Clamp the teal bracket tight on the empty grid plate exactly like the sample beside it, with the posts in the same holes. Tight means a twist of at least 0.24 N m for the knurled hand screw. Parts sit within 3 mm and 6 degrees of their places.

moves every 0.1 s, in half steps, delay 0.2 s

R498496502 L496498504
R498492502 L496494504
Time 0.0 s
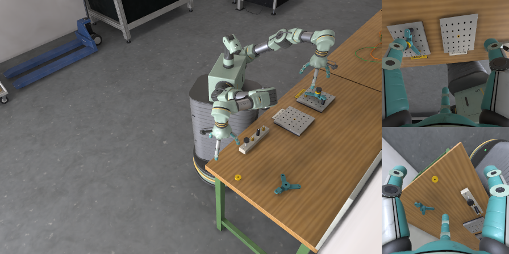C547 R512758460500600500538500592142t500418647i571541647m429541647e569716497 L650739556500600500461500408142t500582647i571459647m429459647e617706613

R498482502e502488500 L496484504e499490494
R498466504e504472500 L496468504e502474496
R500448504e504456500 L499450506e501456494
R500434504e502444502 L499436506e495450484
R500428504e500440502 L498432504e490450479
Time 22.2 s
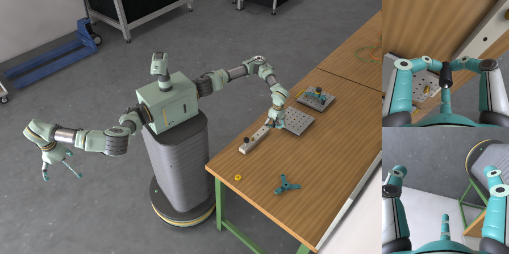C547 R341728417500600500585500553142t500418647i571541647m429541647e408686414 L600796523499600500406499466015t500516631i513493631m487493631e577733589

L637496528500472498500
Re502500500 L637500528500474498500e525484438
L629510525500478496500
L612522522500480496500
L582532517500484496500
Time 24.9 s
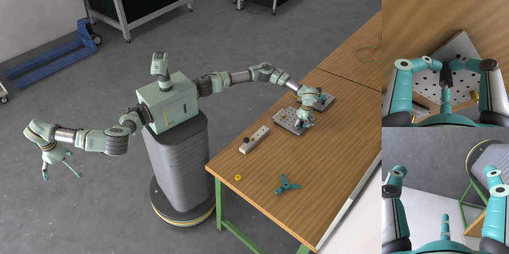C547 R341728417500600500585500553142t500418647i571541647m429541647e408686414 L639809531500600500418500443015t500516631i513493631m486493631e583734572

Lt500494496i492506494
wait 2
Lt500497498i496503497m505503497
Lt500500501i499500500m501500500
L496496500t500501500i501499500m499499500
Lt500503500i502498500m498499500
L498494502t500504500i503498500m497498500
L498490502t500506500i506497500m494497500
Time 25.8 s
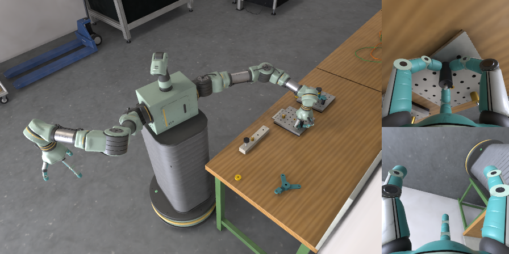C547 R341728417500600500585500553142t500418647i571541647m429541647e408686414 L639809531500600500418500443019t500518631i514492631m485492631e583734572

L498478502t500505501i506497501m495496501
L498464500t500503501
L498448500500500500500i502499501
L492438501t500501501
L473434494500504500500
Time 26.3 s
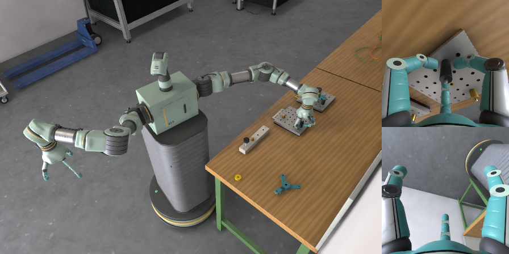C547 R341728417500600500585500553142t500418647i571541647m429541647e408686414 L639805531500600500418500443032t500524632i521488632m479488632e583733572

L447438487500510500500
L414450475500516500500
L389464470500520500500
L372476465500524500500
L366482463500528502500
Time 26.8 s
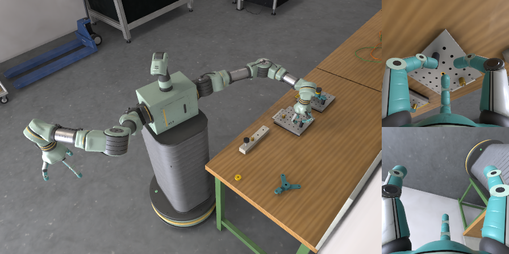C547 R341728417500600500585500553142t500418647i571541647m429541647e408686414 L628794527500600499414500449033t500525633i521488632m479488632e581730580

L364486462500530502500
L364490462500532502500
L362492462500532502500
L362492464500532502500
L364492462500532502500
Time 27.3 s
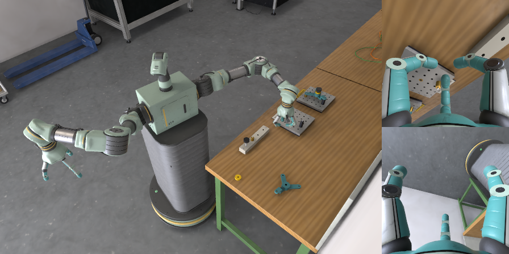C547 R341728417500600500585500553142t500418647i571541647m429541647e408686414 L601792520501600500405501468033t500525633i521488632m479488632e578732587

L364494462500530502500
L364498462500528502500e514486459
L368506463500526502500e518486450
L383518468500524500500e519488446
L405530474500520500500e517492444
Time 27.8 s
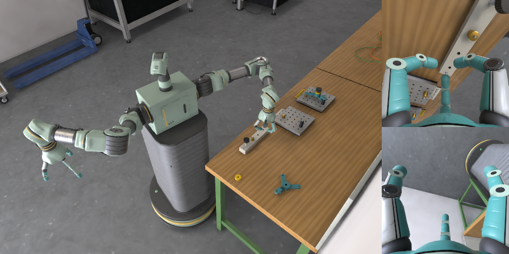C547 R341728417500600500585500553142t500418647i571541647m429541647e408686414 L577792512500600500401500487033t500525633i521488632m479488632e580731584

L438536485500514500500
L467534495
L488524501
L496512502
hold
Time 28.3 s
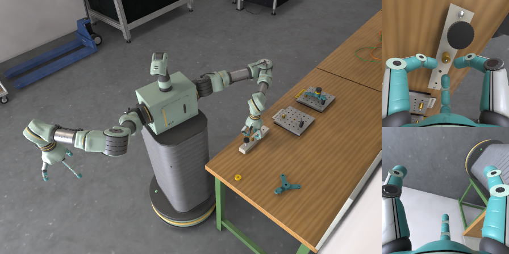C547 R340728417500600500585500553142t500418647i571541647m429541647e408686414 L562798508501600501400501498033t500525633i521488632m479488632e583730574

hold
hold
L500518502
L500538502
L500548502
L500540502
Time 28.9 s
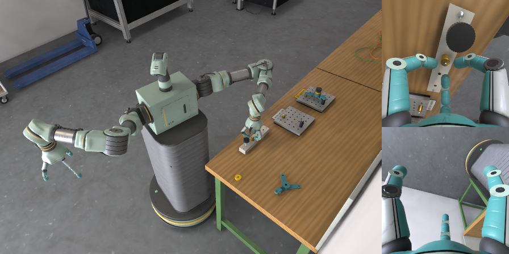C547 R340728417500600500585500553142t500418647i571541647m429541647e408686414 L561801508500600500400500498033t500525633i521488632m479488632e583731574

L500524502
hold
hold
hold
L498498502
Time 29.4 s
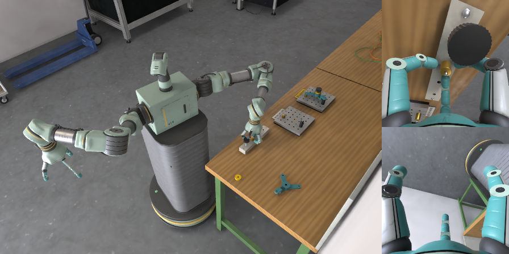C547 R341728417500600500585500553142t500418647i571541647m429541647e408686414 L562807508500600500400500498033t500525633i521488632m479488632e583732573

hold
Lt500491500i493504501m507504501
Lt500487500i490506501m510506501
Lt500488500i490506500m510506500
Lt500500499i497501498m503501498
Lt500498496i494503494m506503494
Lt500494493i490506490m510506490
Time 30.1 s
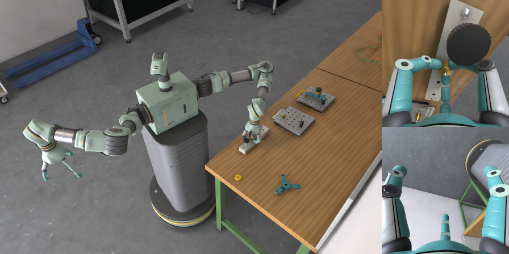C547 R340728417500600500585500553142t500418647i571541647m429541647e408686414 L562807508500600500400500498016t500516634i514492634m486492634e583732573

L500496502
L498490502t500494496i491505493m509505493
L498480500i491505494m509505494
L498468500
L506456505500498500500
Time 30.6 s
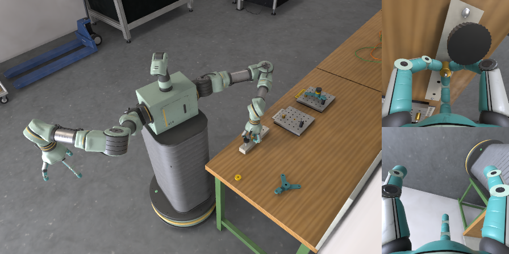C547 R341728417500600500585500553142t500418647i571541647m429541647e408686414 L562806508500600500400500498015t500516631i513493631m487493631e583732573

L517444515500492500500
L541442531500484500500
L571446552500478500500
L596458570500474500500
L614472582500470500500
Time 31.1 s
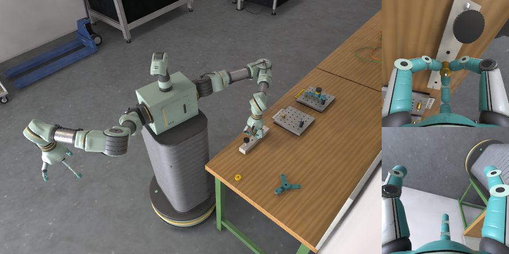C547 R340728417500600500585500553142t500418647i571541647m429541647e408686414 L565797511500600500400500493015t500516631i513493631m487493631e582731577

L618484586500466500500
L620492588500464500500
L622496588500462500500
L622498588500462500500
L620498588502460498500
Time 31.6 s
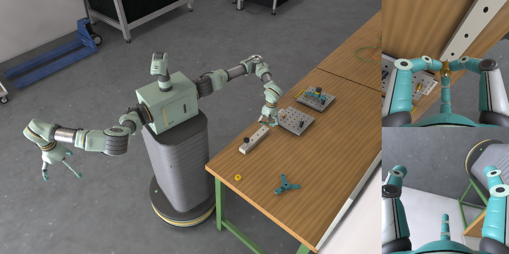C547 R341728417500600500585500553142t500418647i571541647m429541647e408686414 L588793527500600500404499471015t500516631i513493631m487493631e574734595

L620498588502460498500
L620498586502460498500
L620498586500462498500
L620500586500466498500
L620506586502468498500
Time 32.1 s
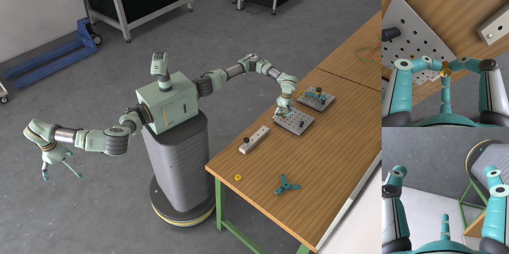C547 R341728417500600500585500553142t500418647i571541647m429541647e408686414 L613793544499600500416499446015t500516631i513493631m487493631e571735600

L611518579502472498500
L596532568502474498500
L571542550502480498500
L541544531
L515536513500494498500
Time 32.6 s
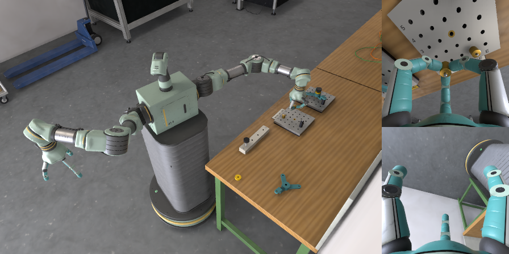C547 R341728417500600500585500553142t500418647i571541647m429541647e408686414 L638798561499600500430499428015t500516631i513493631m487493631e575734593

hold
L498506500500498498500
hold
Li492506494m508506494
hold
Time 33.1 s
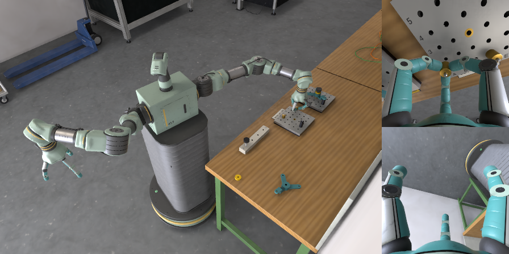C547 R341728417500600500585500553142t500418647i571541647m429541647e408686414 L640803563500600500433500426015t500516631i513493631m487493631e576734591

hold
hold
L496496500
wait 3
L496498500
L496502500
L496506500
L496508500
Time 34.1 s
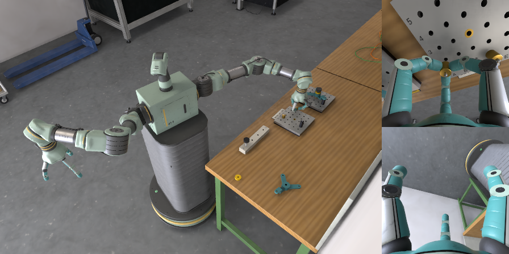C547 R341728417500600500585500553142t500418647i571541647m429541647e408686414 L640804563500600500433500426015t500516631i514493631m486493631e576734591

L496508500
L496510500
L498510500
L498510500
L498508500
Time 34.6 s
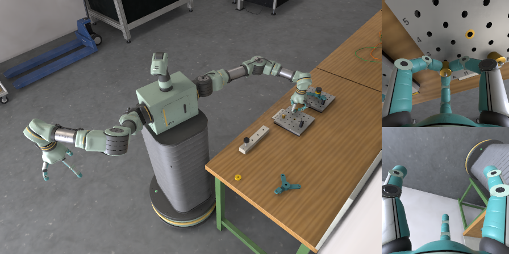C547 R341728417500600500585500553142t500418647i571541647m429541647e408686414 L640806563500600500433500426015t500516631i514493631m486493631e576735591

L498508500
L498508500
L496508500
L496506500
hold
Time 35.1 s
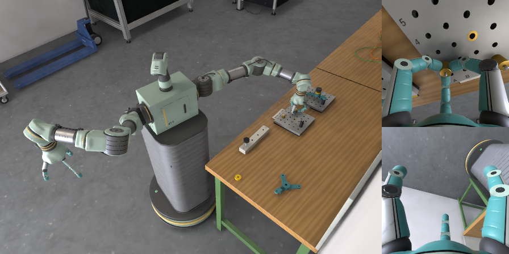C547 R341728417500600500585500553142t500418647i571541647m429541647e408686414 L640809562500600500433500426015t500516631i514493631m486493631e577735590

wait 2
Lt500497498i496503497m504503497
L498498500t500500501i499500500m501500500
L498496500t500502500i501499500m499499500
L498494500t500503500i502499500m498499500
L498492500t500504500i503498500m497498500
L498488500t500508500i508496500m492496500
L498478500t500514503i513492503m487492503
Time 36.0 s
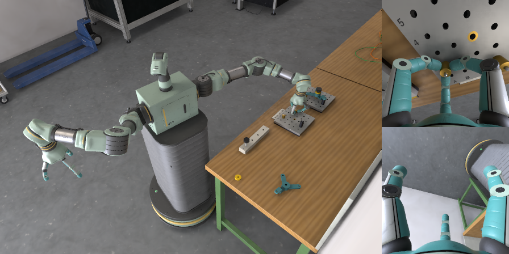C547 R341728417500600500585500553142t500418647i571541647m429541647e408686414 L640809562500600500433500426019t500518631i515492631m485492631e577735590

L496464500
L493446493498496500500
L490432481500492500500
L480424450500486500500
L467426417500484500500
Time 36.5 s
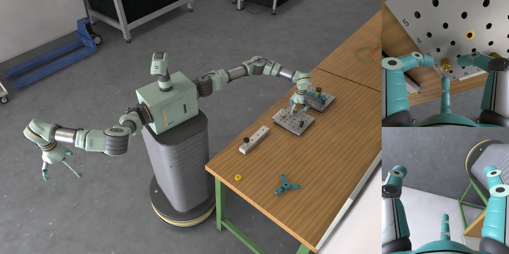C547 R341728417500600500585500553142t500418647i571541647m429541647e408686414 L639805562500600500433500426048t500532634i528484634m472484634e576734591

L456442385500480500500
L451460370500478500500
L448478362500474500500
L446488360500474500500
L446494360500472500500
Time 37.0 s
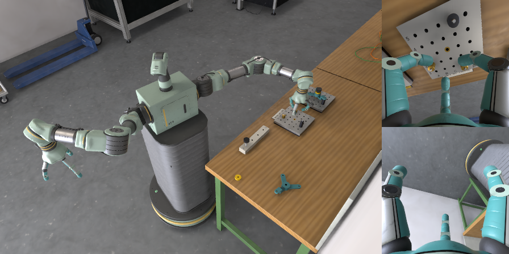C547 R341728417500600500585500553142t500418647i571541647m429541647e408686414 L634792546500600500442500419050t500533634i528484634m471484634e577733589

L446496360500472500500
L446498360500470500500e526492409
L446498358500468500500e522492406
L446496358498468500500
L446496358498466500500
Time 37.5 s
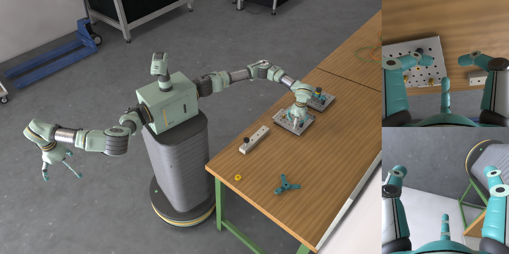C547 R341728417500600500585500553142t500418647i571541647m429541647e408686414 L622791514500600500461500408050t500533634i528484634m471484634e584731571

L446496358498468500500
L446496360500468500500
L446498360500468500500
L446498360500468500500
L446498358500468500500
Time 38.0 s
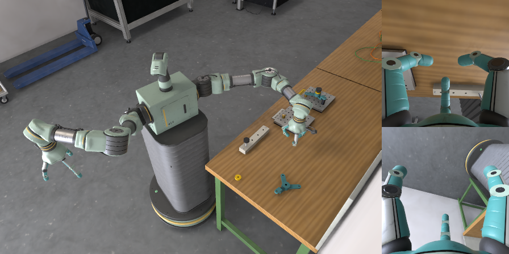C547 R341728417500600500585500553142t500418647i571541647m429541647e408686414 L612791485500600500482500402050t500533634i528484634m471484634e586731549

L446498360500470500500
L446498360498472500500
L448502360498474498500
L448514362498476498500
L450528368500478498500
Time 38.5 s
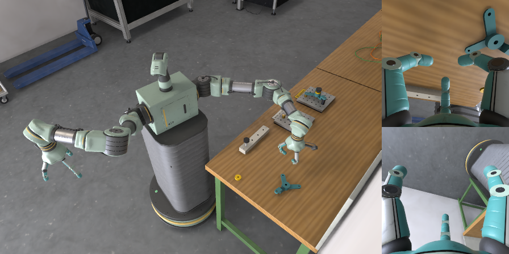C547 R341728417500600500585500553142t500418647i571541647m429541647e407686414 L602791459500600501502501400050t500533634i528484634m471484634e583732527

L456550389500482500500
L466566415500484500500
L480568450
L490558479498492498500
L496534496
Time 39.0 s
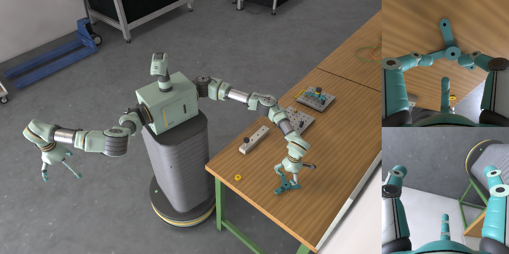C547 R340729416500600500585500553142t500418647i571541647m429541647e407686414 L592800432499600501518501402050t500533634i528484634m471484634e570738498

hold
L498504504
hold
hold
hold
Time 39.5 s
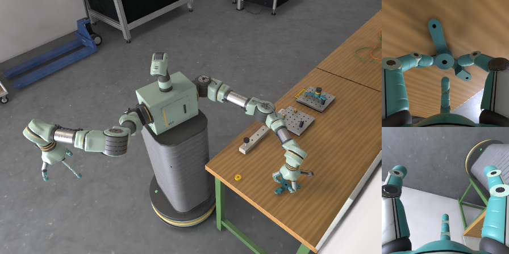C547 R340728417500600500585500553142t500418647i571541647m429541647e407686414 L592806431500600500520500402050t500533634i528484634m471484634e569741498

hold
hold
L501498506
L501498508
hold
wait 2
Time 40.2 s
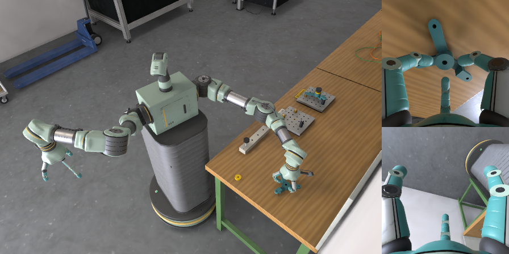C547 R340729417500600500585500553142t500418647i571541647m429541647e407686414 L592806431500600500520500402050t500533634i528484634m471484634e570741498

hold
L498516502
L498534502
L498544502
L498538504
L498522504
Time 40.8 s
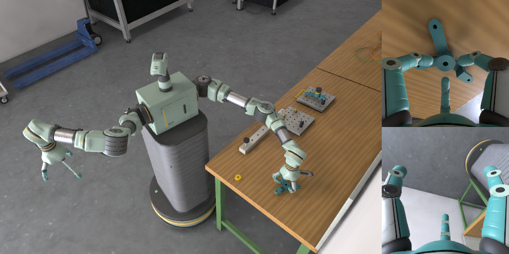C547 R340729417500600500585500553142t500418647i571541647m429541647e407686414 L592808431500600500520500402050t500533634i528484634m471484634e569742498

hold
hold
hold
Lt500495499i497502499m503502499
Lt500488499i490506499m510506499
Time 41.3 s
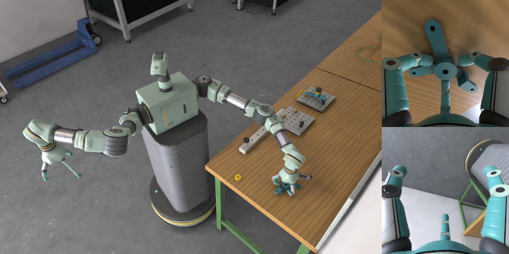C547 R340729417500600500585500553142t500418647i571541647m429541647e407686414 L592814431500600500520500402050t500533634i528484634m471484634e569745498

Lt500489499
Lt500497499i495502498m505503498
Lt500495496i492505494m509505494
Lt500490493i485508489m515508489
Lt500486492i482510488m518510488
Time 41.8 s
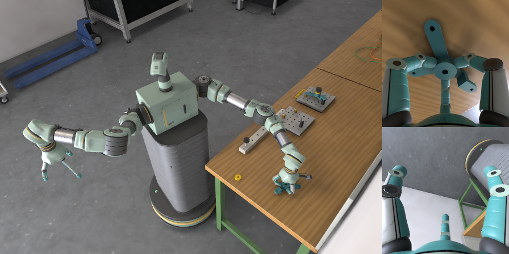C547 R340729417500600500585500553142t500418647i571541647m429541647e407686414 L592814431500600500520500402035t500525633i522488633m478487633e569745498

L498492502
L498486504
L501474512500494500500m516510489
L506464528500488500500
L519458555500480500500
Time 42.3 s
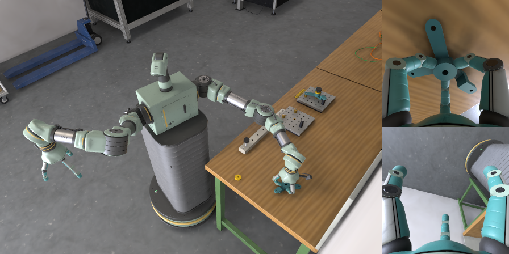C547 R340729417500600500585500553142t500418647i571541647m429541647e407686414 L592813431500600500520500402033t500524632i522488632m479487632e569745498

L530454586500474500500
L540458611500470502500
L543464627500466502500
L546470633500462502500
L546474635500460500500
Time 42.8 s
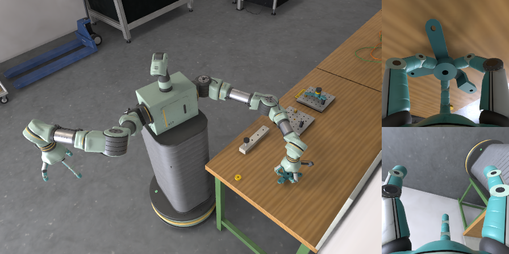C547 R340729417500600500585500553142t500418647i571541647m429541647e407686414 L597806445500600500535500406033t500524632i522488632m479487632e577741510

L548474634500458500500
L548476634500456500500
L548476636500454500500
L546476637500452502500
L546476637500452500500m516511489
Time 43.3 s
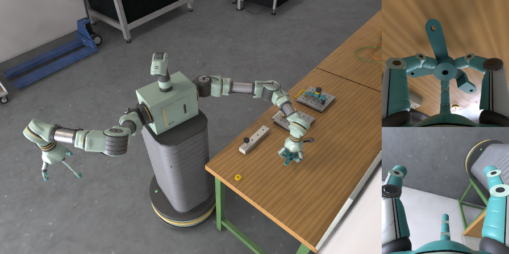C547 R341728417500600500585500553142t500418647i571541647m429541647e407686414 L607801471500600500561499420033t500524632i522488632m479487632e585739537

L546476635500452500500
L546476635502452500500
L546476635502454502500
L546476635500454502500
L546476633500456500500
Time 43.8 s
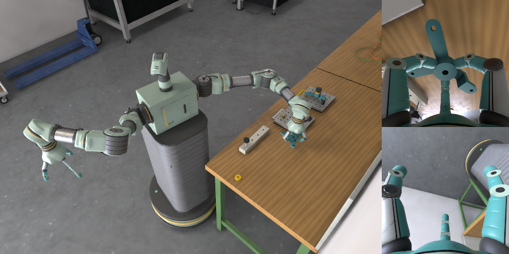C547 R341728417500600500585500553142t500418647i571541647m429541647e407686414 L616797499500600500584500445033t500524632i522488632m479487632e585737560

L546476635500458500500
L546478635500462500500
L548482634500464500500
L546488633502468500500
L541502621502472500500t500487492i483508490m515512490
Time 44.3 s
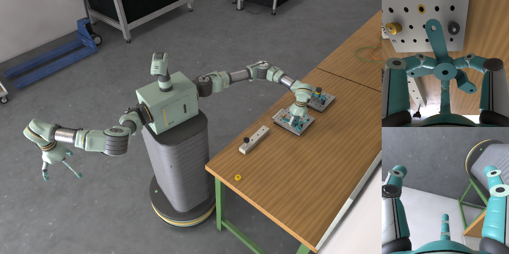C547 R341728417500600500585500553142t500418647i571541647m429541647e408686414 L626793526500600499596500472033t500524632i522488632m479488632e581735579

L533516602502476500500
L522528566500482498500
L509532535
L501524514
hold
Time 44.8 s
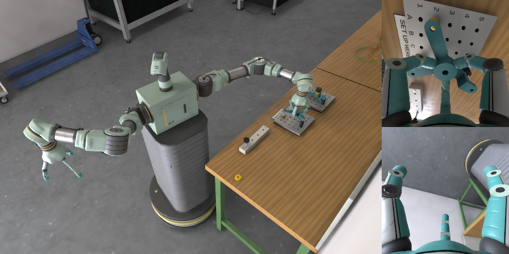C547 R341728417500600500585500553142t500418647i571541647m429541647e408686414 L634796546500600500599500490033t500524632i521488632m478488632e578734588

hold
hold
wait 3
L498494496
hold
L496494496
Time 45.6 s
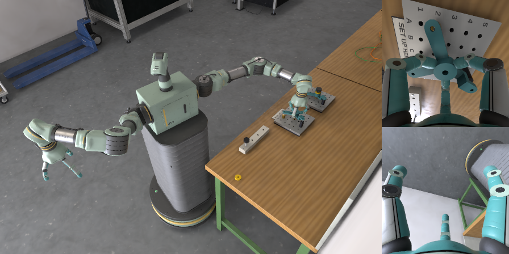C547 R341728417500600500585500553142t500418647i571541647m429541647e408686414 L634799547500600500600500491033t500524632i521488632m478488632e577734589

hold
hold
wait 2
L498500500500498498500
L498504500500496496500
L498508500
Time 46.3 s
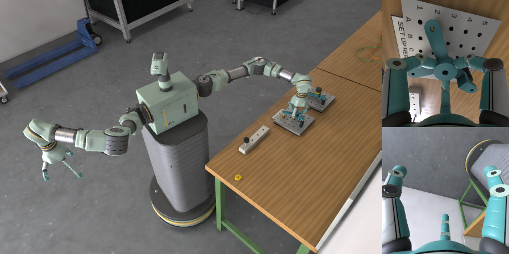C547 R341728417500600500585500553142t500418647i571541647m429541647e408686414 L634798547500600500600500491033t500524632i521488632m478488632e577734589

L498510500
L498510500
L498510500i484509491m516511489
L496510500
L496510500
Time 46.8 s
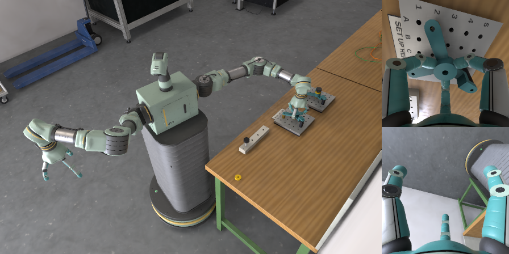C547 R341728417500600500585500553142t500418647i571541647m429541647e408686414 L634801547502600500600498492033t500524632i521488632m478488632e577734589

hold
hold
L498500500
hold
hold
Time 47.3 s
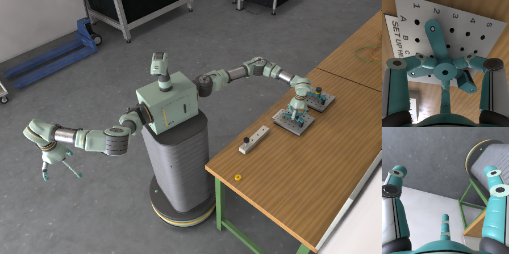C547 R341728417500600500585500553142t500418647i571541647m429541647e408686414 L634803547502600500600498493033t500524632i521488632m478488632e577735589

Lt500490494i488507493m512509492
L498498500t500496498i495503498m505503498
L498496500t500501500i501500500m499500500
Lt500502500i502499500m498499500
L498494500t500503500i502498500m497499500
L498490502t500504500i503498500m497498500
L498478502t500507502i506496502m494496502
L496466500i505497502m496497502
L483456487
L465454469
